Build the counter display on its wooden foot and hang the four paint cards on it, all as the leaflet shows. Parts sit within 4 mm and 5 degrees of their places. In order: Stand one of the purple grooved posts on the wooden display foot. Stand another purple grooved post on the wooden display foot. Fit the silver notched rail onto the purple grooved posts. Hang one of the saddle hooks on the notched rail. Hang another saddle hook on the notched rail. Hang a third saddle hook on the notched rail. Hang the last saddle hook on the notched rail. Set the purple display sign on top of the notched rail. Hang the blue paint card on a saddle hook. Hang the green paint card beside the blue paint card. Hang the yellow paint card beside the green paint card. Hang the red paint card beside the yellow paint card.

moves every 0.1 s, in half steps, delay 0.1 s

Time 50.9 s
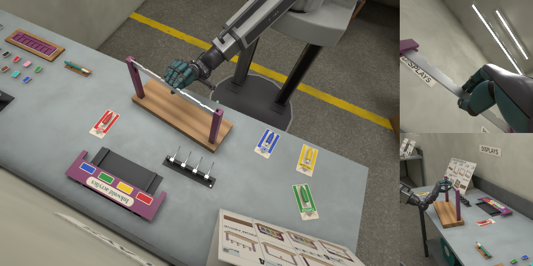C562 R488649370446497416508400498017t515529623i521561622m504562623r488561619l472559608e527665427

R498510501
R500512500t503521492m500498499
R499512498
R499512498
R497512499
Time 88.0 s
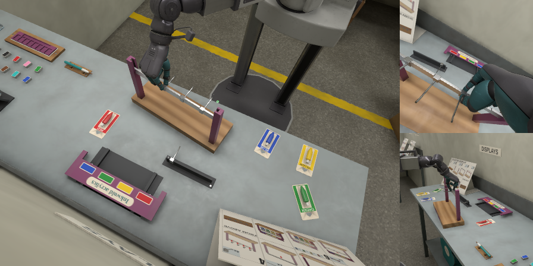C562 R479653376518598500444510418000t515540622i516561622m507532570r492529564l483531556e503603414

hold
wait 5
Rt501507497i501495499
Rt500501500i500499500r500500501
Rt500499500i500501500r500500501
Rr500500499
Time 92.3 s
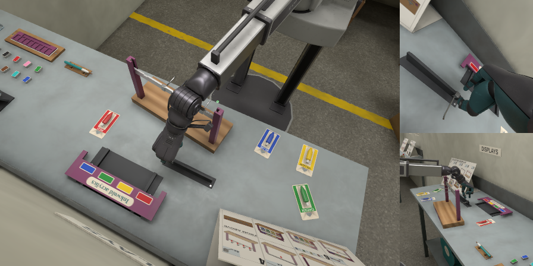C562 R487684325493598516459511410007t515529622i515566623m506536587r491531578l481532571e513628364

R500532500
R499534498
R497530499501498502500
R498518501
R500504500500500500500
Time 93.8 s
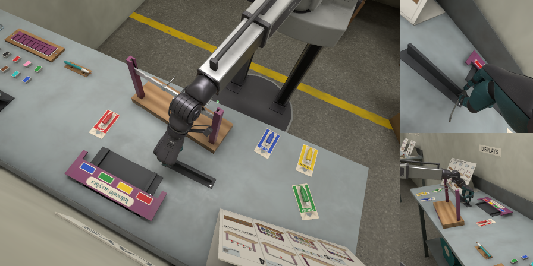C562 R487691325492598516459512409000t515537622i515566623m506536587r491531578l482532570e513635363

Ri501491498m500498496r500499496l502499496
Rm500498496r500499496l502500496
Rm500498496r500499496l502499496
R499492498m500498496r500499496l501499496
R499476498t501509496m500499496r500499496l501499496
R498462501m500499496r500499496l500500497
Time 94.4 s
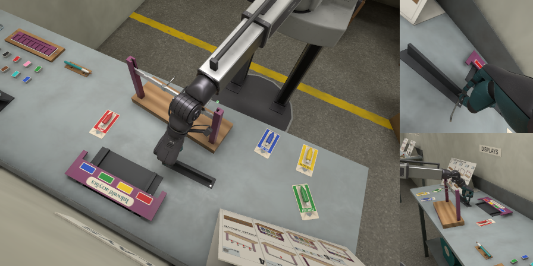C562 R487690325492598516459512409000t516539621i516562622m506533581r492529572l484530562e513633363

R495454503m500499496r500499496l500500497
R488444512500502500500t500508497m500499496r500499496
R478430525502504499500m501499496r500500496l500501498
R466424541502504499500t500507498m501499496r500500496
R456426554501504497500
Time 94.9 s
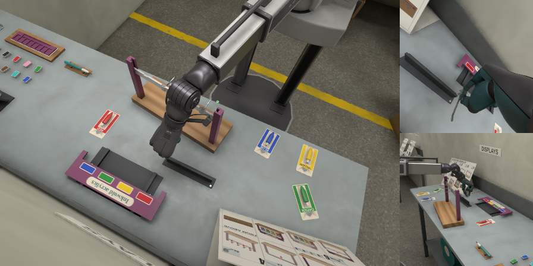C562 R483674329493598517458512410000t515540620i516563622m507532575r492528566l483531558e510618368

R453428561501506497500t501507497m500500497r500500497l501500500
R454428563502506499500
R455428564503504501500
R458428567503504501500m500500498
R464434573503506501500
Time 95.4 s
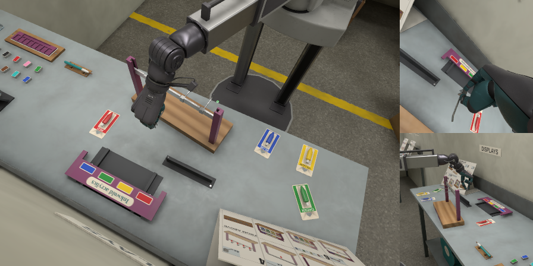C562 R471654346494598517454513412000t515540620i516563622m507532572r492528564l483531557e501601383

R468442582500506500500
R473458591500506500500
R478478599500506500500
R485494595500506500500
R489506583
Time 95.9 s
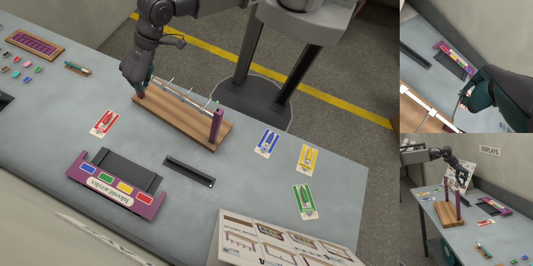C562 R465643369495598517449512415000t515540620i516563622m507532570r492528564l483531556e498593400

R492512568501504502500
R494512548
R496508528500502500500
R497504511
hold
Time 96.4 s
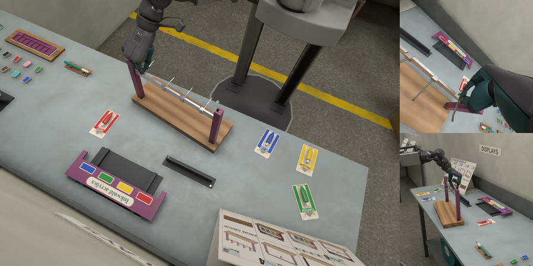C562 R463645385495599516447511416000t515540620i516563622m507532570r492528564l483531556e498595415

hold
hold
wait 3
R500502500498502501500
R501506502494504501500
R501510502491504501500
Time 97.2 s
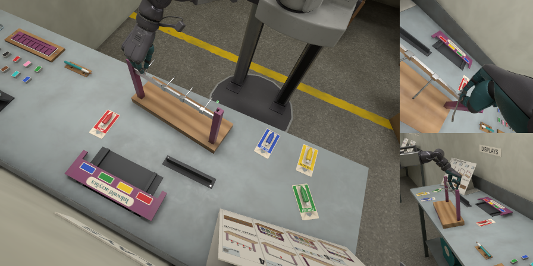C562 R463645386494599516446510417000t515540620i516563622m507532570r492528564l483531556e499596416

R500510500491504501500
R502510499
R500512500
R499512498
R499510498
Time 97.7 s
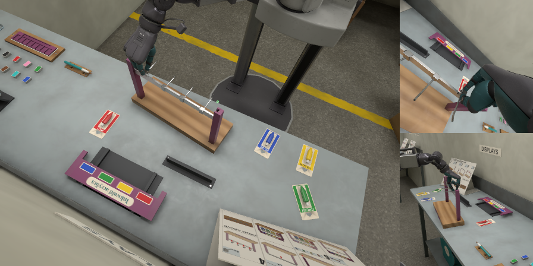C562 R463648386494599511444506418000t515540620i516563622m507532570r492528564l483531556e500599418

R499510498
R499512498
R499512498
R502512499
R502512499
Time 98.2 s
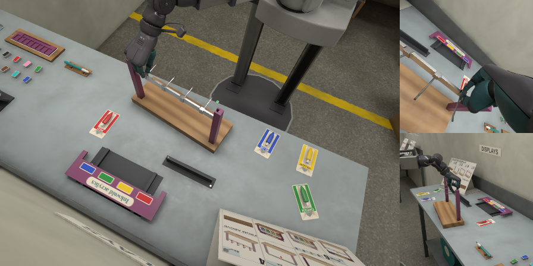C562 R463651386494599511444506418000t515540620i516563622m507532570r492528564l483531556e500602418

R500510500
R499508498
R499504498
hold
hold
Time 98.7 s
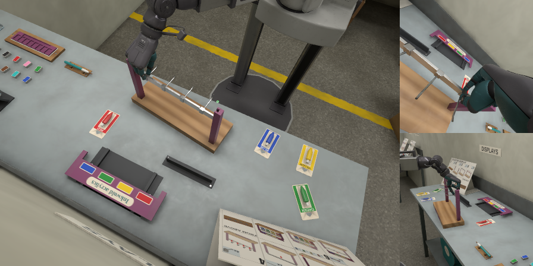C562 R463653386494599511444506418000t515540620i516563622m507532570r492528564l483531556e500603418

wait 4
Rt501503499i501496499r500500499
Rt500501500i500499500r500500501l500500499
Rt500499500i500501500r499500500l500500499
Rr500500499l500500501
Rt500499500i500501500r500500499l500500501
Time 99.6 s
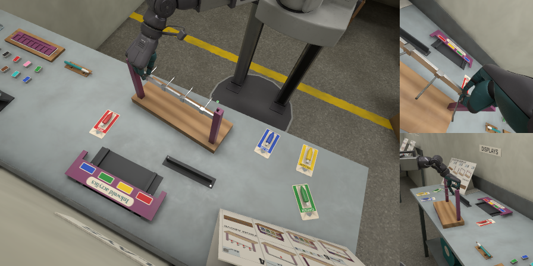C562 R463653386494599511444506418000t515539621i516564622m507532570r492528565l483531556e500603418

Rt500499500i500501500
Rt500496500i500504500
Rt500495500
Rt500494500i500504500m500500503r500500503l500500502
Rt500492501i499503501m500502506l500501505
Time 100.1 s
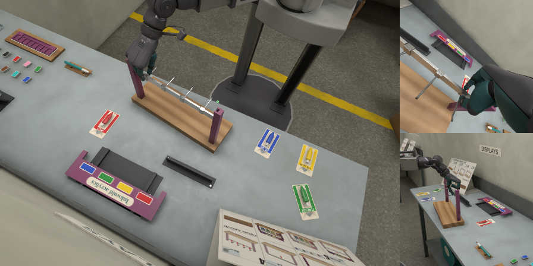C562 R463653386494599511444506418002t515534621i516568622m507532571r492528565l483531557e500603418

R499488498t500492501i499503501m499501506r499502506l500500505
R499468498t500494501m499503511r499502506l500501509
R495454484499498498500r500501505l500500505
R489452455496496498500i500499500m500502505r500500505l500500506
R484472426496494498500t500499500m500501503r500501503l500501506
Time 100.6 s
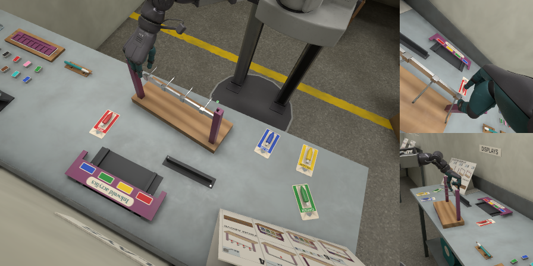C562 R463646384495599510445505417012t515526622i515571623m506535583r492530574l482531565e499598417

R481504406496494498500m500501503r500501503l500500504
R483532401495492499500m500501503l500501502
R487550405495492499500l500501502
R491562410493494497500
R494572415493494497500
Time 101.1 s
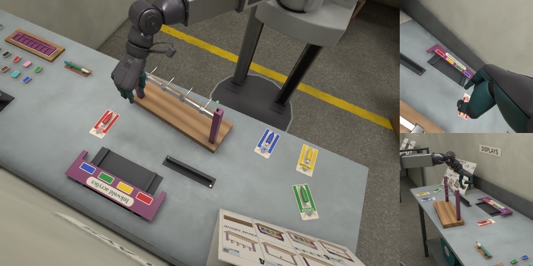C562 R459651359497600506450504413013t515525622i515571623m507536586r492531578l482532570e491600398

R495578421493494500500
R497580425493494500500
R497580425493496500500
R496580423493496500500
R498576427495494499500
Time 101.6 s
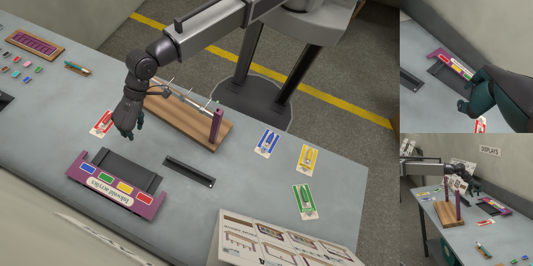C562 R457674334498600500455499411013t515525622i515571623m507536586r492531578l482532570e486623377

R496566435495494499500
R497554448
R499540463496498500500
R501524478
R499510491
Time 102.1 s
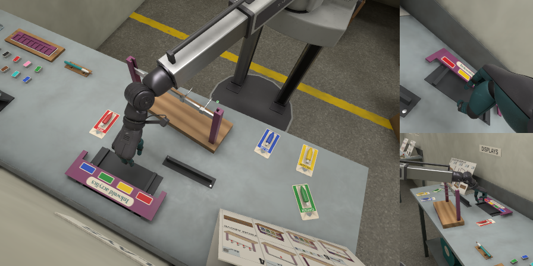C562 R457687322499600497458497409013t515525622i515571623m507536586r492531578l482532570e483634368

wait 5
R500500500
hold
hold
R500500500 B504499500
B515497500
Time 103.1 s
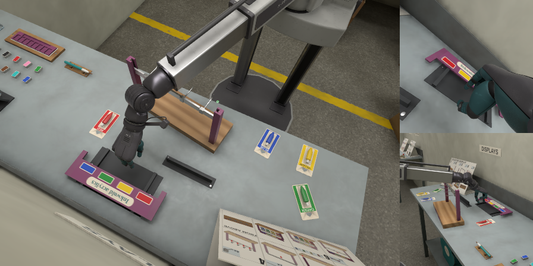C562 R457687321499600497458496409013t515525622i515571623m507536586r492531578l482532570e483635367

B529495500
B541492500
B546491500
B544492500
B536493500
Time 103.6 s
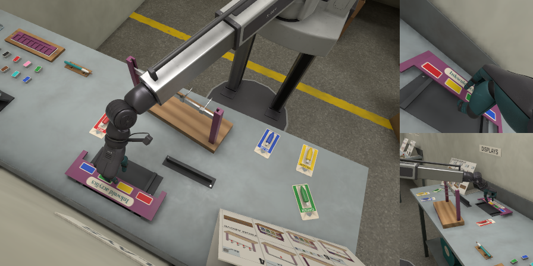C562 R444688306499600497458497409013t515525622i515571623m507536586r492531578l482532570e472635354

B523495500
hold
hold
hold
hold
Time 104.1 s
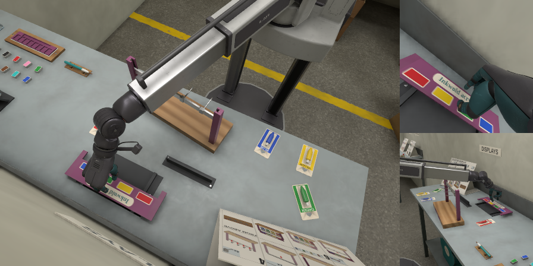C562 R439687300499600497458496409013t515525622i515571623m507536586r492531578l482532570e466635346

hold
hold
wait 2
Rt500497501i500504500m499501503r499500500
Rt500488502i501514500m499508512r499502509l500501504
Rt500477502i502521499m498530531r497514530l497509519
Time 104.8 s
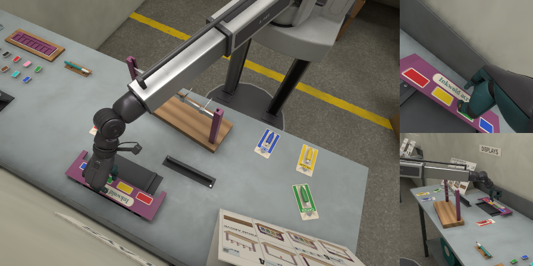C562 R439687300499600497458497409017t515523622i515573623m506537588r491531579l482532571e466635346

Rt501475500i504525496m498551533r496543542l492531533
Rt500478498i505520496m499551521r496560532l491555527
Rt500486498m500539506r497556511l493554510
Rm500521500r501530499l496538495
Rm500510499r501516496l500517493
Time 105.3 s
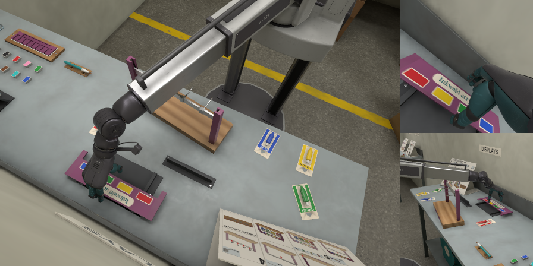C562 R439687300499600497458497409093t515492622i521603619m504599624r486595622l472590604e466635346

Rt500501500i501499500m500500499r501505498l500502499
R500510500t500505500i500496502m500496500r500499499
R502524499m500495500r500496500
R501532497t500505500m500495500r500496500
R499532498t500504500i500497501m500496500r500496500
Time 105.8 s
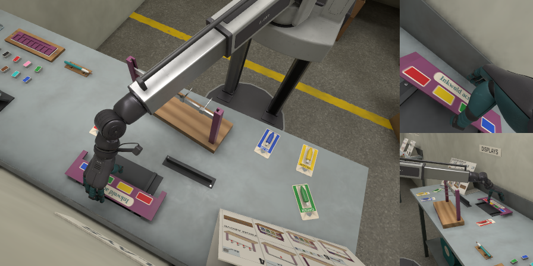C562 R439690300499600497458497409090t515495622i521600620m504600623r487601620l472596601e466637346

R500530500t500505500i500496501m500496500r500496500
R500526500t500503500i500496501m500497500l500499500
R500514500t500504500i500498500l500498501
R500504500t499500500i500502500r500501500l500503498
Rt499500500i500499500r500499500l500502499
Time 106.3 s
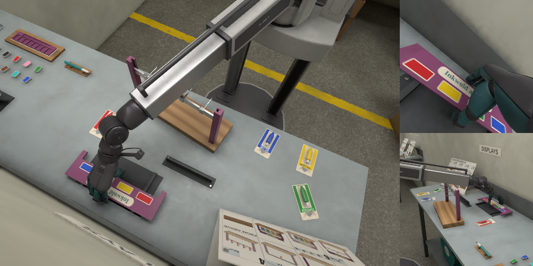C562 R439697300499600497458497409079t515501622i521595621m504595623r487596620l472595602e466643346

Rt500504500i500488502m500498500r500497500l500499501
Rt501500500i501500500m500499500r500501500l500500501
Rt500503500i500504499m500496500r500499500l500502499
Rt500504500i500505499m500495500r500497500l500501500
Rt500504500m500495500l501497501
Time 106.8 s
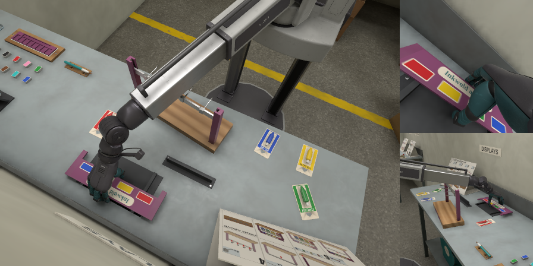C562 R439697300499600497458497409076t515502622i521594622m504593623r487595620l471597601e466643346

Rt500503500m500495500r500497500
Rt500503500m500495500r500497500
Rt500502500i500489502m500499500r500495500l500499501
Rt500510500i500484502m500498500r500492500l500497502
Rt501519498i500483501m500495499r500493500l500494503
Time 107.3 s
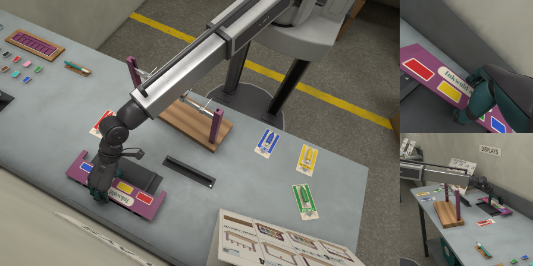C562 R439697300499600497458497409070t515506622i521592622m504588623r488589620l472594602e466643346

R500494500t501522498m500494499r500499500l500492503
R500482500t501523498i499488500m500494500r500499500l500492503
R499466498i499487500
R499454498l500497501
R500452500i500487500
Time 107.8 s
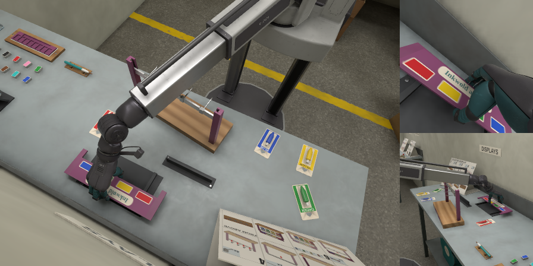C562 R439692300499600497458496409065t516507623i521587623m504587623r487587620l472583606e466638346

R500458500
R498470501
hold
R500496500
Rt499521497m500494499
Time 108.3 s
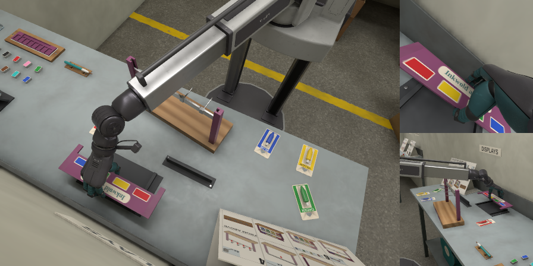C562 R439684300499600497458497409065t516507623i521587623m504587623r487587620l472582606e466632346

hold
B499501500
B493507500
B484516500
B475525500
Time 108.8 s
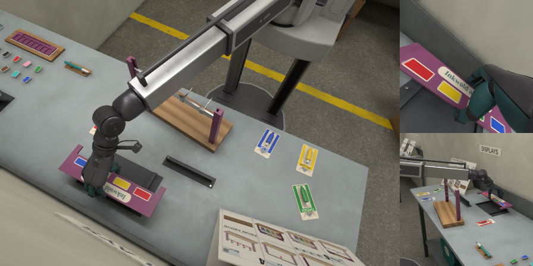C562 R440685300499600497458497409065t514507622i521587623m504587623r487587620l472582606e468632346

B469531500
B465535500
B464536500
B466534500
B471529499
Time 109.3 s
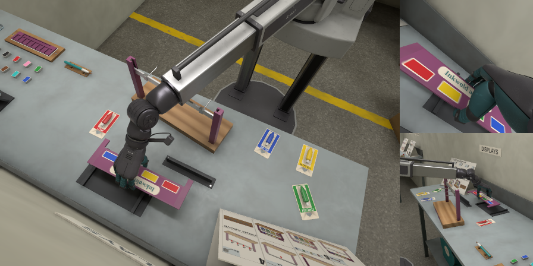C562 R467684308499600497458496409065t514507622i521587623m504587623r487587620l472582606e495632355

Rt502522497 B478522499
B487513500
hold
hold
hold
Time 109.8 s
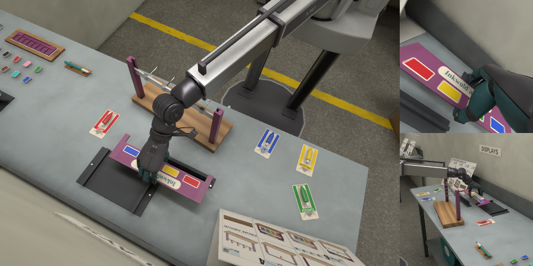C562 R477684312499600497458496409065t515507623i521587623m504587623r487587620l472582606e503632357

hold
hold
hold
hold
R498488504496504505500
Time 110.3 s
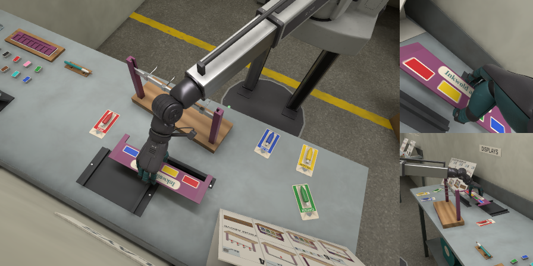C562 R477684311499600497458497409065t515507623i521587623m504587623r487587620l472582606e504632357

R498474508492508510500t500521497
R495460515489512516500
R492452519485516521500
R488446523481518523500
R487444524479518524500
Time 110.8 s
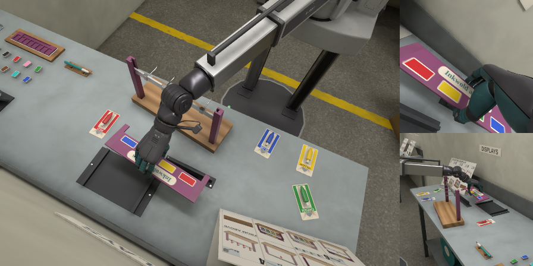C562 R475674315485598487450481415065t515507622i521587623m504587623r487587620l472582606e510628363

R483444526479520524500
R481442527478520522500
R482442529477516523500
R481442530477514523500
R482442532475512524500
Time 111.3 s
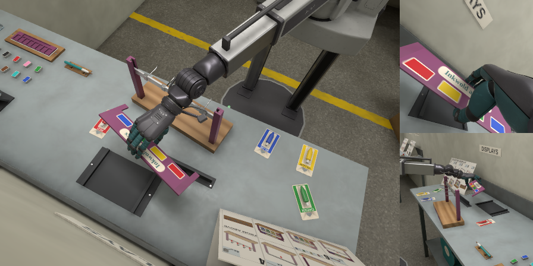C562 R469656323458586470445450433065t515507622i521587623m504587623r487587620l472582606e521624376

R486442534475510524500
R492444537473508525500
R496448540472506524500
R502452543472500524500
R506454545472496524500
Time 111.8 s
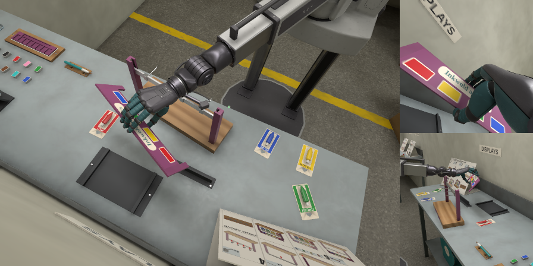C562 R467640333439564454456424453065t515507622i521587623m504587623r487587620l472582606e526626388

R514458547472494524500
R518462550472492524500
R523466554472488524500
R530470554474486523500
R535476558475484520500
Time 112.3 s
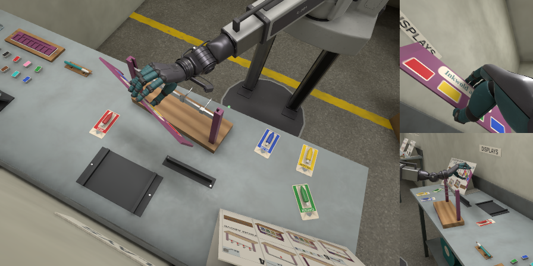C562 R472629345433538436476408470065t515507622i521587623m504587623r487587620l472582606e529631400

R537478562475484520500
R538484564476482522500
R538488564476482522500
R533494559478484518500
R528498551483486515500t499521497
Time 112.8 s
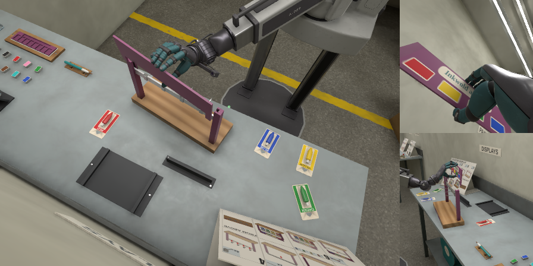C562 R484623361440509421499401490065t515507622i521587623m504587623r487587620l472582606e532639417

R522500541487488513500
R513502530491492508500
R504502514495496503500
hold
hold
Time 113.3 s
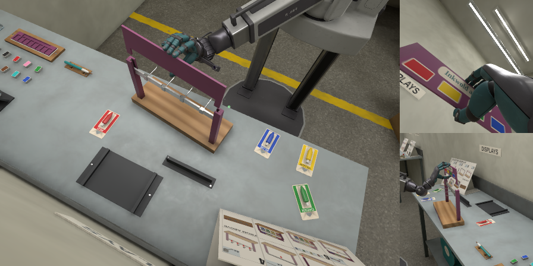C562 R489622370446497416507400499065t514507622i521587623m504587623r487587620l472582606e532644424

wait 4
R501502497
R500508496502502499500
R500510496
R501510497502502499500
R499512498
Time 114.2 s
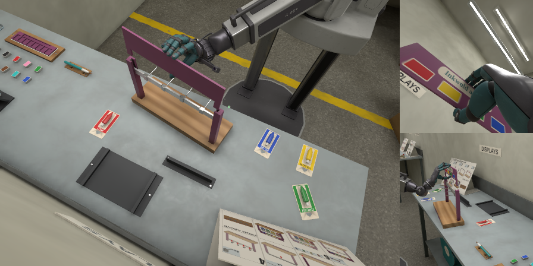C562 R489624369445497416507400499065t514507622i521587623m504587623r487587620l472582606e532645424

R499512498
R499512498
R501510497t501521497
R501510497
R502510496
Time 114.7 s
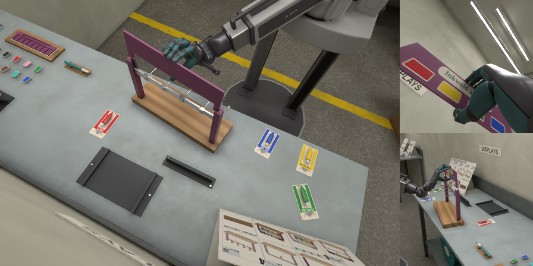C562 R489627369445498417507400498065t514507622i521587623m504587623r487587620l472582606e533647424

R502510496
R502510496
R501510497499500498500
R499510498
R497510499501500497500
